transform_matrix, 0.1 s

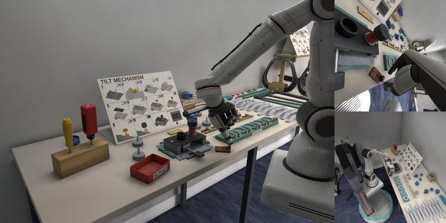R 364 -50 63, -44 -19 -88, 40 -92 0, 18, tips 21 39 177, 22 94 178, 8 62 106, -14 57 94, -30 55 85. Base. Camera 134 880 476, 47 -83 -31, -87 -49 1
matrix: 0.804 0.397 -0.443 0.364 0.348 -0.918 -0.191 -0.050 -0.483 -0.001 -0.876 0.063; gripper: 0.018; thumb: 0.021 0.039 0.177; index: 0.022 0.094 0.178; middle: 0.008 0.062 0.106; ring: -0.014 0.057 0.094; little: -0.030 0.055 0.085
base: 0.000 0.000 0.000

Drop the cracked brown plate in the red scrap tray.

matrix: 0.792 0.408 -0.454 0.359 0.356 -0.913 -0.199 -0.050 -0.496 -0.004 -0.868 0.056; thumb: 0.022 0.039 0.177; index: 0.022 0.095 0.178; little: -0.029 0.055 0.085
